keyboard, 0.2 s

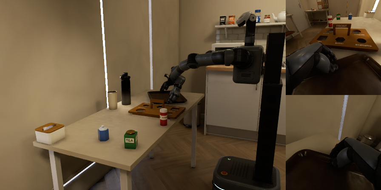R 170 496 2194, -53 84 -3, -5 1 100, 4, tips 17 38 123, 25 62 125, 6 55 124, -13 41 58. L 193 499 1804, -52 85 -3, -6 -1 100, 7, tips 17 -35 123, 25 -62 124, 6 -53 123, -13 -41 62. Base. Camera 1269, -1 24 97, 100 3 0

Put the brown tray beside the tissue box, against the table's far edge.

R> r7 x4 L> r7 s1 x7
